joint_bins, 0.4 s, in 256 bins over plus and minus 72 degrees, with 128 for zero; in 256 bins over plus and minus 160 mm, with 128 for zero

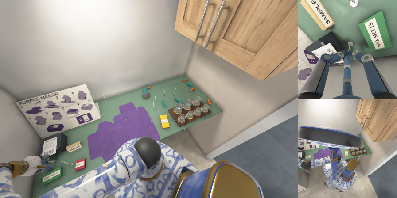R joints -74 72 -58 76 44 49 -72, 554 337 863, 33 -19 -93, 2 98 -19, 0, tips 0 -9 147, 6 4 146, -7 4 147. Torso joints 572. Base. Head -54 50. Camera -15 89 1592, 38 -52 -77, -81 -59 0

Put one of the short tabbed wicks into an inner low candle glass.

124 114 121 138 124 135 125 0 128 128 128 128 128 128 128 128 128 128 128 128 128 128 128
